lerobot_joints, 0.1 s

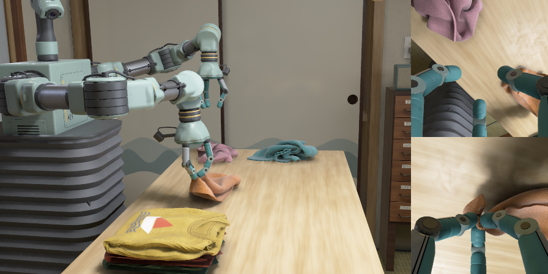R joints 93 32 -93 102 -125 105 142, 511 -133 918, 7 0 -100, 26 96 2, 4, tips 0 -11 144, 8 5 144, -9 3 143. L joints 103 56 -82 101 -123 130 -4, 469 314 1050, 1 -7 -100, 100 -8 1, 50, tips 0 33 146, 29 -17 147, -28 -16 147. Torso joints 323. Base. Camera 803 -1415 1290, -20 96 -20, 98 19 -3
{"right_j1.pos": 93.2, "right_j2.pos": 31.8, "right_j3.pos": -92.8, "right_j4.pos": 102.0, "right_j5.pos": -124.9, "right_j6.pos": 105.2, "right_j7.pos": 142.2, "right_grip.pos": 3, "right_thumb_x.pos": 0.0, "right_thumb_y.pos": -10.8, "right_thumb_z.pos": 143.8, "right_index_x.pos": 7.8, "right_index_y.pos": 5.0, "right_index_z.pos": 143.5, "right_middle_x.pos": -9.4, "right_middle_y.pos": 3.4, "right_middle_z.pos": 142.6, "left_j1.pos": 103.1, "left_j2.pos": 56.3, "left_j3.pos": -82.1, "left_j4.pos": 101.2, "left_j5.pos": -123.4, "left_j6.pos": 130.0, "left_j7.pos": -4.0, "left_grip.pos": 35, "left_thumb_x.pos": 0.0, "left_thumb_y.pos": 33.4, "left_thumb_z.pos": 146.5, "left_index_x.pos": 29.0, "left_index_y.pos": -16.7, "left_index_z.pos": 146.7, "left_middle_x.pos": -28.2, "left_middle_y.pos": -16.3, "left_middle_z.pos": 146.7, "t1.pos": 322.6, "forward.pos": 0.0, "left.pos": 0.0, "turn_left.pos": 0.0}

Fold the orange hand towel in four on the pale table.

{"right_j1.pos": 91.9, "right_j2.pos": 35.2, "right_j3.pos": -93.6, "right_j4.pos": 101.8, "right_j5.pos": -124.4, "right_j6.pos": 103.6, "right_j7.pos": 138.0, "right_grip.pos": 5, "right_thumb_x.pos": 0.0, "right_thumb_y.pos": 6.2, "right_thumb_z.pos": 133.6, "right_index_x.pos": -13.2, "right_index_y.pos": -7.3, "right_index_z.pos": 127.1, "right_middle_x.pos": 12.6, "right_middle_y.pos": -7.0, "right_middle_z.pos": 127.6, "left_j1.pos": 102.7, "left_j2.pos": 55.3, "left_j3.pos": -82.5, "left_j4.pos": 102.2, "left_j5.pos": -123.6, "left_j6.pos": 129.4, "left_j7.pos": -4.9, "left_grip.pos": 36, "left_thumb_x.pos": 0.0, "left_thumb_y.pos": 33.6, "left_thumb_z.pos": 146.5, "left_index_x.pos": 28.5, "left_index_y.pos": -17.3, "left_index_z.pos": 146.7, "left_middle_x.pos": -28.0, "left_middle_y.pos": -16.3, "left_middle_z.pos": 146.8, "t1.pos": 322.6, "forward.pos": 0.0, "left.pos": -0.1, "turn_left.pos": 0.0}
